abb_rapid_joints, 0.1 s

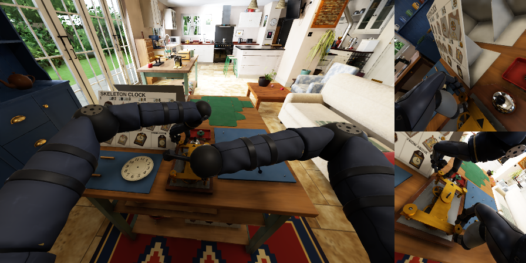R joints 94 18 -94 122 58 -101 112, 438 -6 87, 0 0 -100, 98 -18 0, 19, tips 15 29 124, 24 63 125, 7 63 125, -10 43 56, -22 41 51. L joints 99 11 -104 73 74 -106 130, 612 113 88, 0 1 -100, -30 -95 -1, 21, tips 15 -28 124, 24 -65 125, 6 -64 125, -10 -40 66, -22 -39 59. Torso joints 576. Base. Camera 137 6 509, 80 5 -60, 6 -100 0
T_ROB_R: MoveAbsJ [93.8,17.6,-93.6,122.3,57.8,-101.5,112.4], vmax, fine, tool0;
T_ROB_R: g_MoveTo 18.5;
T_ROB_R: Set_thumb [14.7,29.1,124.3];
T_ROB_R: Set_index [24.2,62.5,125.3];
T_ROB_R: Set_middle [6.5,62.6,125.3];
T_ROB_R: Set_ring [-10.0,42.5,56.2];
T_ROB_R: Set_little [-21.6,41.4,51.2];
T_ROB_L: MoveAbsJ [98.8,11.4,-104.3,73.0,74.3,-105.9,130.1], vmax, fine, tool0;
T_ROB_L: g_MoveTo 21.4;
T_ROB_L: Set_thumb [15.0,-28.1,123.8];
T_ROB_L: Set_index [23.9,-64.6,125.0];
T_ROB_L: Set_middle [6.1,-64.4,124.8];
T_ROB_L: Set_ring [-9.9,-40.3,65.8];
T_ROB_L: Set_little [-21.6,-39.2,59.4];
Set_torso [575.5];
Set_base [0.0,0.0,0.0];

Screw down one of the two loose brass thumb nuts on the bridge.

T_ROB_R: MoveAbsJ [96.0,20.3,-95.0,124.2,57.3,-95.0,105.8], vmax, fine, tool0;
T_ROB_R: g_MoveTo 24.4;
T_ROB_R: Set_thumb [14.7,26.0,124.3];
T_ROB_R: Set_index [24.2,66.5,125.3];
T_ROB_R: Set_middle [6.5,66.6,125.3];
T_ROB_R: Set_ring [-10.5,42.1,56.6];
T_ROB_R: Set_little [-21.1,40.9,51.6];
T_ROB_L: MoveAbsJ [99.4,14.3,-103.6,77.9,71.6,-103.0,124.9], vmax, fine, tool0;
T_ROB_L: g_MoveTo 15.4;
T_ROB_L: Set_thumb [15.0,-30.4,123.9];
T_ROB_L: Set_index [23.9,-61.3,125.0];
T_ROB_L: Set_middle [6.1,-60.4,124.8];
T_ROB_L: Set_little [-21.1,-39.0,58.7];
Set_torso [571.6];
